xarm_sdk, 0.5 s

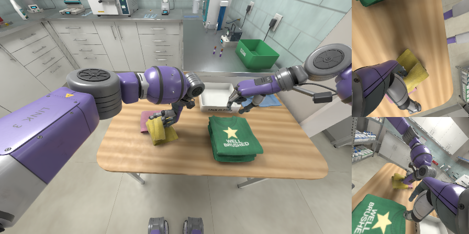R 447 -219 993, 4 13 -99, 26 96 14, 17, tips 15 25 124, 15 69 126, 7 44 74, -10 40 66. L 461 83 889, -24 92 -31, -8 30 95, 48, tips 15 -3 124, 15 -90 125, 6 -44 74, -10 -40 66. Base. Head 0 52. Camera 161 0 1310, 62 0 -78, 0 -100 0
right.set_servo_cartesian([447.0, -218.7, 992.5, 172.1, 0.0, 164.7])
right.set_gripper_position(148)
right.move_thumb(14.9, 24.6, 124.5)
right.move_index(15.2, 68.9, 125.5)
right.move_middle(6.5, 43.7, 74.1)
right.move_ring(-10.0, 40.5, 66.1)
left.set_servo_cartesian([461.3, 83.0, 889.2, 108.1, 0.1, -165.5])
left.set_gripper_position(428)
left.move_thumb(15.0, -3.4, 124.3)
left.move_index(15.1, -89.9, 125.3)
left.move_middle(5.8, -43.6, 74.0)
left.move_ring(-9.9, -40.0, 65.8)
base.move(0.0, 0.0, 0.0)
head.move(-0.1, 51.7)

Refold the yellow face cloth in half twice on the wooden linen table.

right.set_gripper_position(150)
right.move_thumb(14.9, 24.3, 124.5)
right.move_index(15.1, 69.0, 125.5)
right.move_middle(6.5, 43.7, 74.2)
right.move_ring(-9.9, 40.4, 66.5)
left.set_servo_cartesian([466.4, 64.7, 889.2, 108.1, 0.1, -165.5])
left.set_gripper_position(416)
left.move_thumb(15.0, -4.4, 124.3)
left.move_index(15.1, -88.9, 125.3)
left.move_ring(-9.9, -40.8, 65.5)
base.move(0.0, 0.1, 0.0)
